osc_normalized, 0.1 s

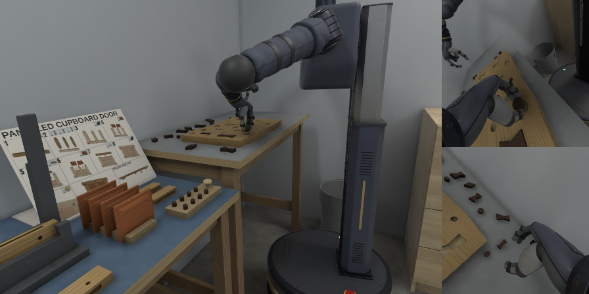R 470 -385 972, 0 0 -100, 100 0 0, 50, tips 15 14 124, 23 80 125, 6 79 125, -10 40 66, -21 39 60. L 341 72 899, 0 -4 -100, 27 96 -4, 25, tips 15 -26 124, 24 -66 125, 7 -66 125, -10 -43 56, -22 -41 51. Base. Camera 92 1173 1133, 30 -91 -27, -95 -30 -5

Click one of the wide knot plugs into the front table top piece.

[0.000, 0.000, 0.000, 0.000, 0.000, 0.000, -0.05, 0.000, 0.000, 0.000, 0.000, 0.000, 0.000, 0.000, 0.000, 0.000, 0.000, 0.000, 0.000, 0.000, 0.000, 0.000, 0.000, -0.001, -0.016, 0.000, 0.000, 0.007, 0.79, 0.000, 0.000, 0.000, 0.000, 0.000, 0.000, 0.000, 0.000, 0.000, 0.000, 0.000, 0.000, 0.000, 0.000, 0.000, 0.000, 0.000, 0.000]
